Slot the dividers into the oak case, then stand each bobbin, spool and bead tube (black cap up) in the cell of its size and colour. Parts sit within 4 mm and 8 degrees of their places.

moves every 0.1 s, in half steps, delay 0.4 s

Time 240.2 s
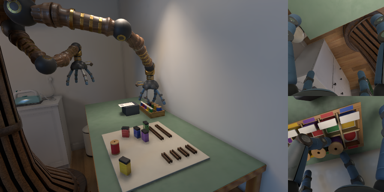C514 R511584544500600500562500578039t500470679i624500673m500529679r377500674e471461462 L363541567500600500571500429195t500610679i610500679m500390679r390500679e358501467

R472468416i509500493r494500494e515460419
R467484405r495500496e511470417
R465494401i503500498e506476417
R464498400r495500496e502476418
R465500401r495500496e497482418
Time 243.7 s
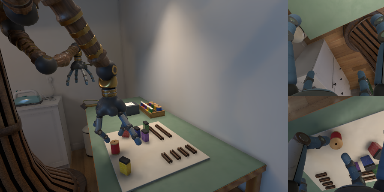C514 R464580397500600500564500577047t500466679i644500659m500534679r354500657e428427343 L363541567500600500571500429195t500610679i610500679m500390679r390500679e358501468

R498520501e510522505
R497524499500502500500e510524505
R497524499
R498522501
R498518501
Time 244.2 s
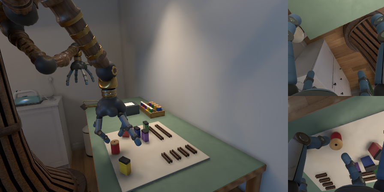C514 R464582397500600500564500577047t500466679i644500659m500534679r354500657e429429343 L363541567500600500571500429195t500610679i610500679m500390679r390500679e358501468

R497508499
hold
R496498500
hold
Rt500503500i502500498m500497500
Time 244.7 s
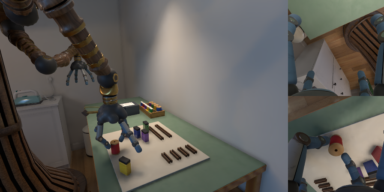C514 R464588397500600500565500576047t500466679i644500659m500534679r354500657e430434344 L363541567500600500571500429195t500610679i610500679m500390679r390500679e358501468

Rt500505500m500494500
hold
Rt500505500m500494500
Rt500505500m500494500
Rt500505500m500494500
Rt500502498i502500498m500495497r502500502
Rt500504497i498500501m500492495r507500506
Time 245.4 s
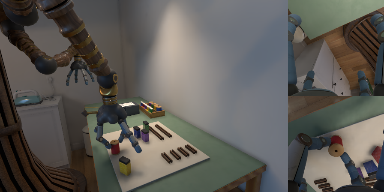C514 R464588397500600500565500576039t500471679i643500660m500529679r354500657e430434343 L363541567500600500571500429195t500610679i610500679m500390679r390500679e358501468

R497496499i495500504
R497482499t500507498i495500504m500491497r508500506
R498464501i497500502r508500506
R498450501i499500501r508500506
R497442499r508500505
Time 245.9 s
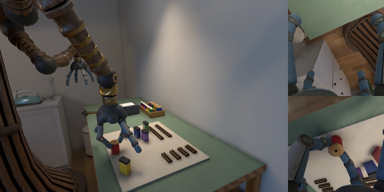C514 R464588397500600500565500576034t500472679i642500661m500526679r355500659e430434343 L363541567500600500571500429195t500610679i610500679m500390679r390500679e358501468

R496440500i502500499r508500505e498442508
R498440501r507500504e497444509
R500438504r506500504e494448509
R500440512e495450510
R508448542
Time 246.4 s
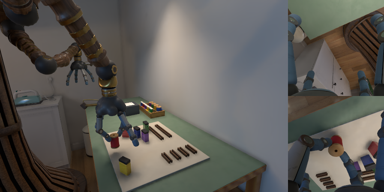C514 R464576397500600500565500576033t500473679i633500668m500527680r369500669e428422344 L362541567500600500571500429195t500610679i610500679m500390679r390500679e358501468

R517460577502498499500
R525476598i499500501
R527492604503500501500e565520546
R527498604e567524549
R524498604503498498500e563528550
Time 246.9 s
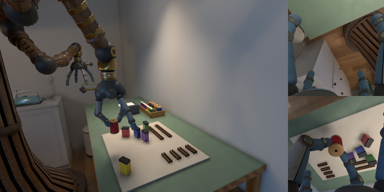C514 R465562401500600500565499576033t500473679i634500668m500526680r376500673e427411346 L362541567500600500571500429195t500610679i610500679m500390679r390500679e358501468

R523498602503498498500e559530550
R524496604503500498500e557530556
R526498602503500498500e556530561
R527498604e555530567
R527498604503498498500e552528569
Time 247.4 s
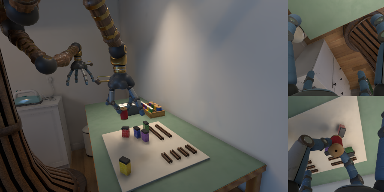C514 R473559429501600502564498577033t500473679i632500669m500527680r376500673e444415359 L363541567500600500571500429195t500610679i610500679m500390679r390500679e358501468

R524496604e548528571
R524498604503500498500e545528573
R526498602503500498500e540528574
R526498602503500498500e537526576
R526496602503498498500
